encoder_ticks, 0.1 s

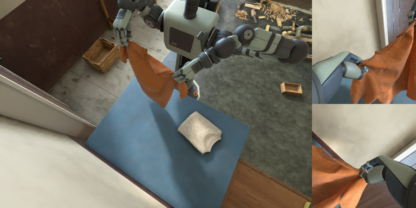R joints 166 39 76 115 72 -16 -9, 419 -116 1290, 31 19 -93, 94 6 32, 0, tips 13 42 100, 19 48 106, 4 48 106, -11 41 102. L joints 156 63 73 132 51 -11 2, 407 110 1218, 12 -62 -78, -97 8 -22, 0, tips 15 -43 100, 17 -51 106, 4 -44 103, -10 -43 102. Torso joints 709. Base. Camera 737 241 1748, -30 -23 -93, -52 85 -5
3939,2497,2912,3355,2864,1863,1947,0,13,42,100,19,48,106,4,48,106,-11,41,102,3821,2762,2877,3546,2623,1922,2071,0,15,-43,100,17,-51,106,4,-44,103,-10,-43,102,709,0,0,2048

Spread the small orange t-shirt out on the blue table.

3943,2518,2916,3379,2867,1850,1951,0,17,67,83,16,25,94,4,36,99,-11,41,102,3835,2699,2946,3508,2727,1886,2059,0,18,-66,84,16,-26,94,4,-38,100,-10,-43,102,709,0,0,2048
